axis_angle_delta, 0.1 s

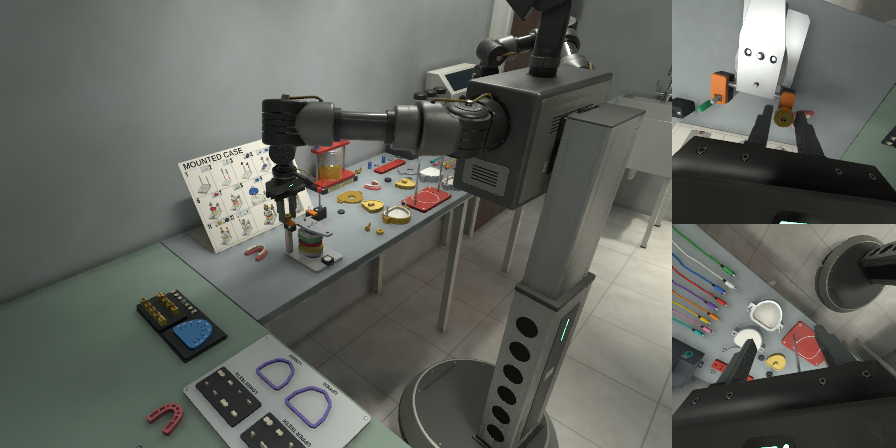R 435 -368 251, 0 0 -100, -85 53 0, 81. L 502 446 142, 0 0 -100, -14 99 0, 31. Base. Camera -458 1040 755, 67 -55 -50, -63 -78 0

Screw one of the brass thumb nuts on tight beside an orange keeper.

right position: 0.0 0.0 0.0
left position: 0.0 0.0 0.0; rotation: 0.00 0.00 1.00 25.5; gripper: 0.0
base: 0.0 0.0 0.0
